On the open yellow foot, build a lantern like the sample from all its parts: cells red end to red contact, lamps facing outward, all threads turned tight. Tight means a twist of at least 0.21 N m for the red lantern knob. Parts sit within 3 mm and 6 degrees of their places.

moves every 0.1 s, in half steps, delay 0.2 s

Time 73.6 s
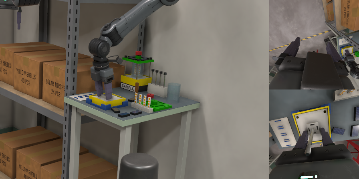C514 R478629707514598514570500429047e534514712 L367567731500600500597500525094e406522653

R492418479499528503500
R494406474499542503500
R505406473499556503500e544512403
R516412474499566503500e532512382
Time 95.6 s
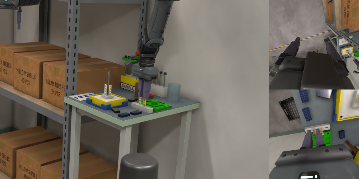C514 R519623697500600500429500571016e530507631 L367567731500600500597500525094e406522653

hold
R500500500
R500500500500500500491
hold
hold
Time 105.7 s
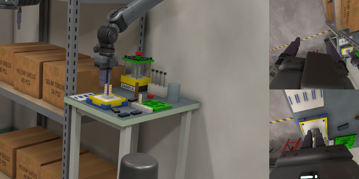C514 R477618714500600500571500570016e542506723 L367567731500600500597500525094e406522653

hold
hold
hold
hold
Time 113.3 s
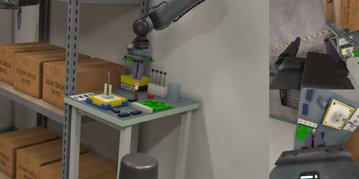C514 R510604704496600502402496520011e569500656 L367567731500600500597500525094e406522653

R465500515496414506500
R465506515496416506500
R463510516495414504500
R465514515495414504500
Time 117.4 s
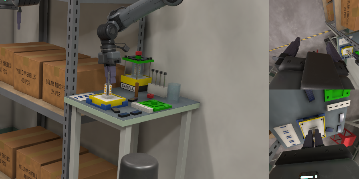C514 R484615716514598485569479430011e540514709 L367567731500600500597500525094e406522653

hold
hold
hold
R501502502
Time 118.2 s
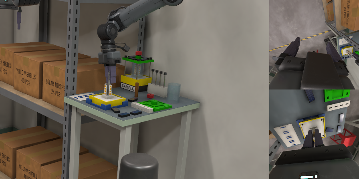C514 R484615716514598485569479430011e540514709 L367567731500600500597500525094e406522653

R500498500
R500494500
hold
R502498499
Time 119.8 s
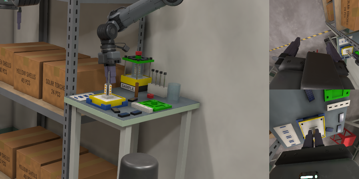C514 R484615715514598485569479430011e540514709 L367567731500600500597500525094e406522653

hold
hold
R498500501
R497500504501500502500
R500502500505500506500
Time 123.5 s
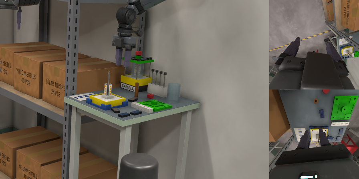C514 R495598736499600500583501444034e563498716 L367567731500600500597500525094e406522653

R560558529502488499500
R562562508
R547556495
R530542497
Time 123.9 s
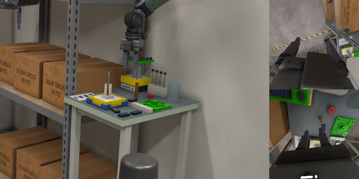C514 R505606749500600500590500457034e562496720 L367567731500600500597500525094e406522653

R514522498
hold
hold
hold
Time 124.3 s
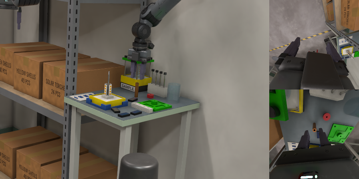C514 R512616748500600500591500458034e562497718 L367567731500600500597500525094e406522653

R500520500
R500540500
R499540498
R499530498
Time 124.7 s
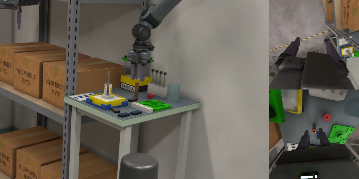C514 R512619748500600500590500457034e562498717 L367567731500600500597500525094e406522653

R502518499
hold
hold
R501498502500500500475
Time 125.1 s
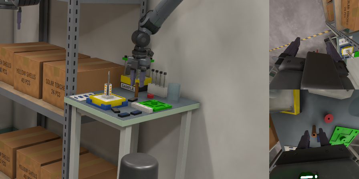C514 R512624748500600500590500457034e557501717 L367567731500600500597500525094e406522653

hold
R498500501
hold
hold
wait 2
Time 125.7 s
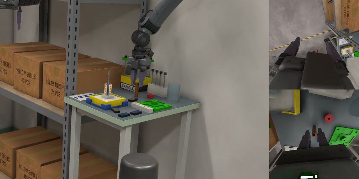C514 R512624748500600500590500457021e557501717 L367567731500600500597500525094e406522653

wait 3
R493474490500490500500
R482448477500482500500
R472430465500476500500
R460422450498474501500
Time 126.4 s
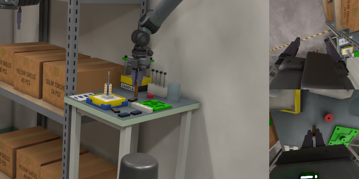C514 R511622747500600500592500460015e559500717 L367567731500600500597500525094e406522653

R453420443498474501500
R452422441500472500500
R451424439500472500500
R450428438500472500500
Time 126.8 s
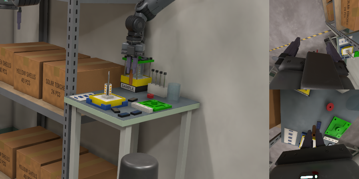C514 R503605737500600500598500478015e566495717 L367567731500600500597500525094e406522653

R446432435499472498500
R444436434497470499500
R445454436498468501500
R452478441500468500500e449522522
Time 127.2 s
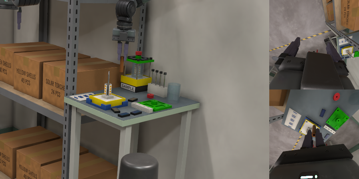C514 R492589723500600501600500500015e564495718 L367567731500600500597500525094e406522653

R467508458499476498500e458512524
R483528484500486500500e480506510
R497524495500494500500e497502499
R501508497
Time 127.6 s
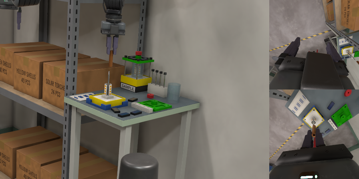C514 R482584711500600500597500523015e555500722 L367567731500600500597500525094e406522653

hold
R500500500
hold
R500502500
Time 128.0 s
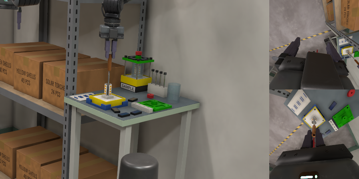C514 R481587710500600500597500525015e554500722 L367567731500600500597500525094e406522653

R500504500
R499506498
R500508500
R500506500
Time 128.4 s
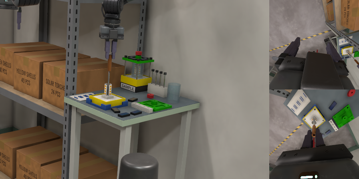C514 R481587710500600500597500525015e554500722 L367567731500600500597500525094e406522653

hold
hold
hold
R500528500
R500560500
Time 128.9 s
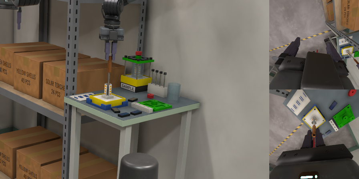C514 R481588710500600500597500525015e554500722 L367567731500600500597500525094e406522653

R500574500
R501574502
R500566500
R500554500
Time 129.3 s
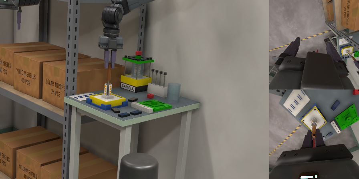C514 R481599710500600500597500525015e553502720 L367567731500600500597500525094e406522653

R500540500
R500528500500498500513
R500514500
hold
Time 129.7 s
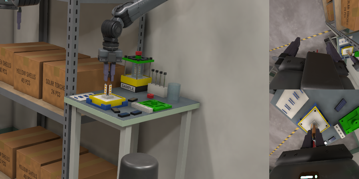C514 R481612710500600500597500525015e550504719 L367567731500600500597500525094e406522653

hold
hold
hold
hold
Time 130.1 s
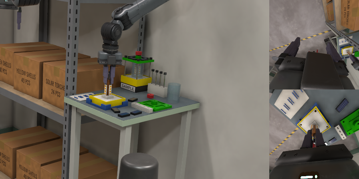C514 R481614710500600500597500526023e549505719 L367567731500600500597500525094e406522653

hold
R500472500500504500500
R505442502500506500500
R522424509500514500500
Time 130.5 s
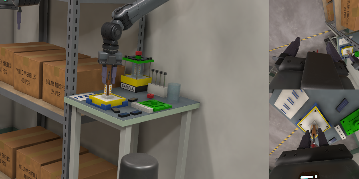C514 R481614710500600500597500526028e549505719 L367567731500600500597500525094e406522653

R543418519500524500540
R568434530500532500540
R585456539500536500540
R596478543498538501540
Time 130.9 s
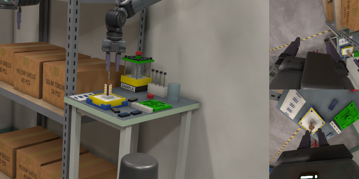C514 R486598712500600500599500515028e558500719 L367567731500600500597500525094e406522653

R599494544498536501533
R599506544500536500500
R599514544500534500500
R599522544500534500500
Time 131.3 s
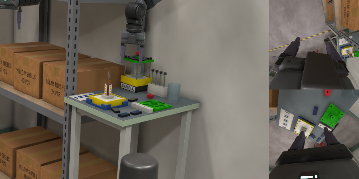C514 R506592721499600500599501487068e575487716 L367567731500600500597500525094e406522653

R596528543500534500500
R593534542500534500500
R592538540500534500500
R590544539502534499500
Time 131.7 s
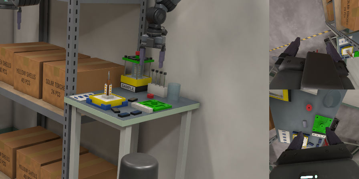C514 R528597731499600500592500461077e583477712 L367567731500600500597500525094e406522653

R582548536500534500500
R562546528500532500500
R540538518502526499500
R517522507
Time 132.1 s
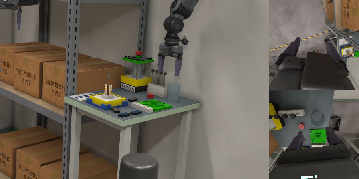C514 R548607739499600500579500438077e584477710 L367567731500600500597500525094e406522653

R504508500500504500500
hold
hold
R501518497
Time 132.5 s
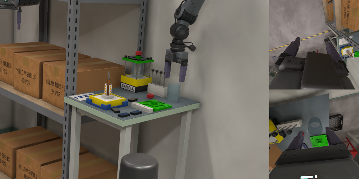C514 R553612742499600500571501429077e583480710 L367567731500600500597500525094e406522653

R505536496
R502540495
R502536499
R501530502e480520510
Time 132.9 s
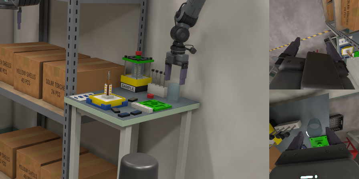C514 R554616741499600500570501429077e581483710 L367567731500600500597500525094e406522653

R498524501
R501512502
hold
hold
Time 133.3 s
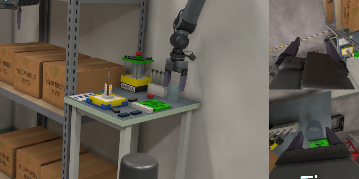C514 R554623741499600500570501429077e577487711 L367567731500600500597500525094e406522653

R500500500499500498479
hold
hold
hold
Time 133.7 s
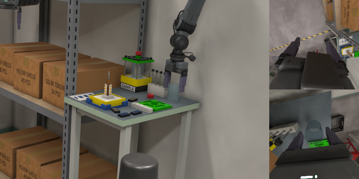C514 R554623741500600500570500429077e576488711 L367567731500600500597500525094e406522653

hold
hold
hold
R500500500500500500495
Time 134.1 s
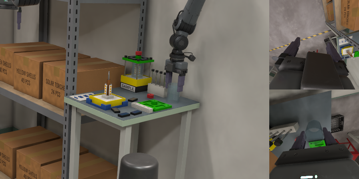C514 R554624741500600500570500429059e576488711 L367567731500600500597500525094e406522653

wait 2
R489484496500488500500
R475468490500474500500
R456452481500466500500
R435440471500460500500
R424436468500458500500
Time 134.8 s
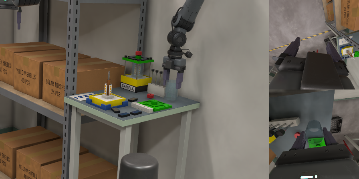C514 R550619740500600500579500439059e578485712 L367567731500600500597500525094e406522653

R422438467498460501500
R420438467498462501500
R419440466500464500500
R419442466500464500500
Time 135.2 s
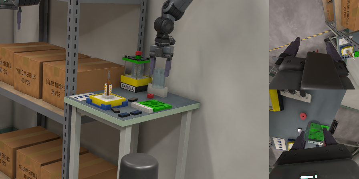C514 R534604732500600500594500466059e582479713 L367567731500600500597500525094e406522653

R416444465498462501500
R416446465498462501500
R416448465500462500500
R414450464500460500500
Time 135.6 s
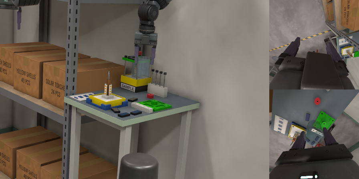C514 R515591725500600500600500495059e580480715 L367567731500600500597500525094e406522653

R411456463500458500500
R408466462500454500500
R410482461499452498500e407554538
R427512468499456498500e417544526
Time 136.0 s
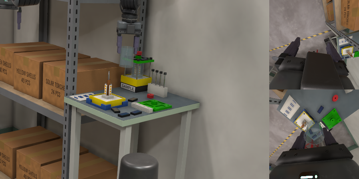C514 R496581716500600500596500527059e570487721 L367567731500600500597500525094e406522653

R448544480500462500500
R474572488500476500500
R493588495
R502594499
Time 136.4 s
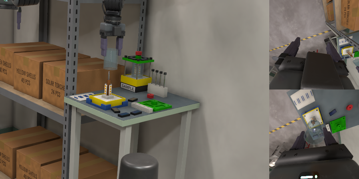C514 R481586711500600500583500555059e554497726 L367567731500600500597500525094e406522653

R503592501
R501576502
R503556501
R503530501501500502500
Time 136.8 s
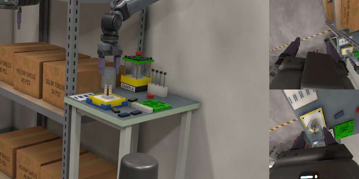C514 R481606710501600500582499557059e550502723 L367567731500600500597500525094e406522653

hold
hold
hold
hold
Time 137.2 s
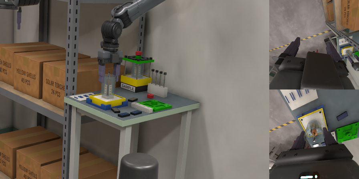C514 R481612710500600500582500557059e549503722 L367567731500600500597500525094e406522653

R500502500
R500504500
R499508498
R500510500
R500510500
R500510500
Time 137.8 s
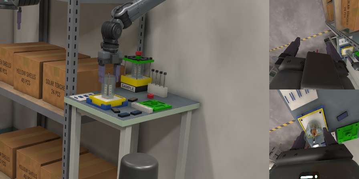C514 R481613710500600500582500557059e548504722 L367567731500600500597500525094e406522653

R499510498
R499508498
R500504500
hold
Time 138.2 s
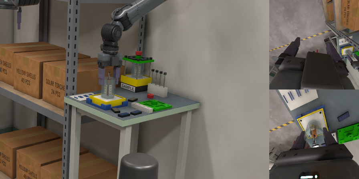C514 R481615710500600500582500557059e547504721 L367567731500600500597500525094e406522653

hold
R500500500500500500513
hold
hold
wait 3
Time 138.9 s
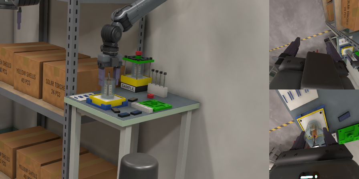C514 R481616710500600500582500557062e547504721 L367567731500600500597500525094e406522653

hold
hold
hold
R500476500
